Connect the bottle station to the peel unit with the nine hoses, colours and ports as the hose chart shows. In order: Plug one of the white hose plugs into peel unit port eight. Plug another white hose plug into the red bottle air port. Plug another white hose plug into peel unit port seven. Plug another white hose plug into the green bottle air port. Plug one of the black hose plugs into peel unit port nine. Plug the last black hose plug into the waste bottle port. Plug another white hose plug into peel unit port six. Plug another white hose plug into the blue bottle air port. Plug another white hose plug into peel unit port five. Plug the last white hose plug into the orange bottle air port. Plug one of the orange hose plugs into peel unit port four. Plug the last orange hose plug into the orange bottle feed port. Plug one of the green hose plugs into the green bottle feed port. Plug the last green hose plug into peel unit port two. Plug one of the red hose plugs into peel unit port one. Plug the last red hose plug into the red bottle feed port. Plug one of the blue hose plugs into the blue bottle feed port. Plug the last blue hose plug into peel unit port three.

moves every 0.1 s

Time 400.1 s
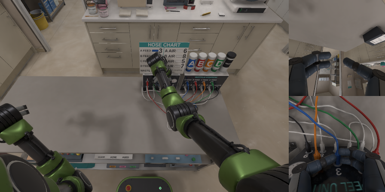C555 R528683401492599507401493491004t500491625i512512630m488513631e537626312 L355641325468572561409495458027t500523629i512479630m488479630e435658252 E500554

R502492498t500488504i500508501m500507500
R504480493501501500500t500487504i500510501m500508500
R509469486502501500500t500489503i500509501m500508500
R523465476504503500500t500495501i500504500m500504500
R538467467506505499500t500499500
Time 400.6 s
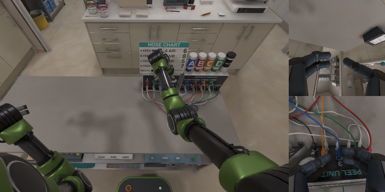C555 R531675398493599510401494492027t500477629i512521631m488521631e539630308 L355641325468572561409495458027t500523629i512479630m488479630e435658252 E500554

R552473461508507499500
R559478459509508498500
R562482459510508498500
R563484459510509498500
R563484459510508498500
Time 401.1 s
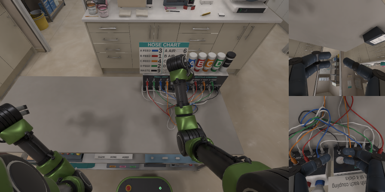C555 R555665382497597525400496502027t500477629i512521630m488521631e549646291 L354641325468572561409495459027t500523629i512479630m488479630e435658253 E500554

R563484459510508497500
R563484459509508497500
R563484460509509497500
R562484460509509496500
R562484460510508496500
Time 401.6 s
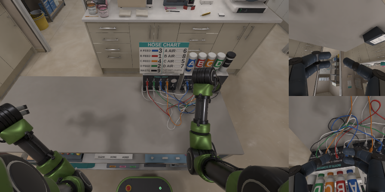C555 R583657365504592539401498515027t500477629i512521630m488521631e558654275 L354641325468572561409495459027t500523629i512479630m488479630e435658253 E500554

R561483459510508495500
R562483459510508495500
R561484460509508495500
R561484460509508495500
R561484460509508495500
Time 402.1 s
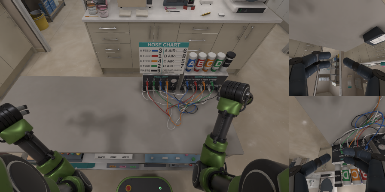C555 R610650348515585551403501526027t500477629i512521630m488521631e562657261 L354641326468572561409495459027t500523629i512479630m488479630e435658253 E500554

R561484460509508495500
R559484462509508495500
R555485464509508495500
R548487468507507495500
R541489472506506495500
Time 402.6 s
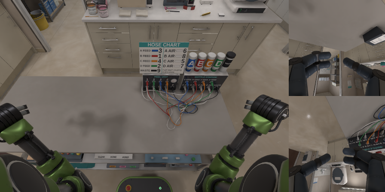C555 R633644334525577559407503536027t500477629i512521630m488521631e564658255 L354641326468572561409495459027t500523629i512479630m488479630e434658253 E500554

R533491478505504496500
R526493483504503497500
R516495489
hold
hold
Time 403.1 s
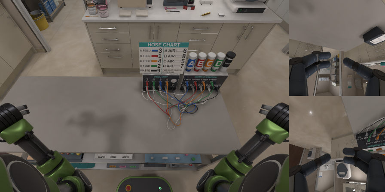C555 R646641326532572562409505541027t500477629i512521630m488521631e566658253 L354641326468572561409495459027t500523629i512479630m488479630e434658253 E500554

hold
hold
hold
R499500499
hold
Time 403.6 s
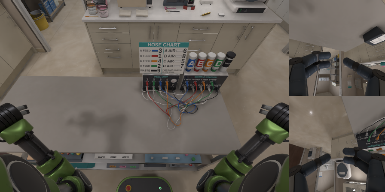C555 R646641326532572562409505541027t500477629i512521630m488521631e566658253 L354641326468572561409495458027t500523629i512479630m488479630e434658253 E500554

hold
hold
hold
hold
hold
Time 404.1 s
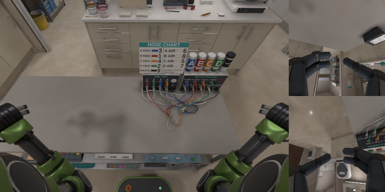C555 R646641326532572562409505541027t500477629i512521630m488521631e566658253 L354641326468572561409495458027t500523629i512479630m488479630e434658253 E500554

done
